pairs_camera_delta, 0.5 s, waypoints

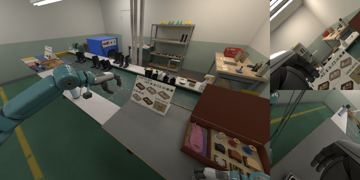R 351 458 452, 0 80 60, -86 -31 41, 45, tips 15 17 124, 22 77 125, 4 77 125. L -108 -10 490, 28 53 80, -62 74 -27, 41, tips 15 -19 124, 21 -75 125, 4 -75 125. Base. Head 0 37. Camera 742, 0 -80 -60

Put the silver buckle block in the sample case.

R: position x=-7 y=+15 z=+11 rotation rx=+0.0 ry=-3.2 rz=-2.4 grip=-1 thumb thumb_x=+0 thumb_y=+0 thumb_z=+0 index index_x=+0 index_y=-1 index_z=+0 middle middle_x=+0 middle_y=+0 middle_z=+0 | L: position x=+0 y=+0 z=+0 grip=+1 thumb thumb_x=+0 thumb_y=-1 thumb_z=+0 index index_x=+0 index_y=+1 index_z=+0 middle middle_x=+0 middle_y=+0 middle_z=+0 | base forward=+0 left=+0 turn_left=+0.0 | head pan=+0.1 tilt=+0.0
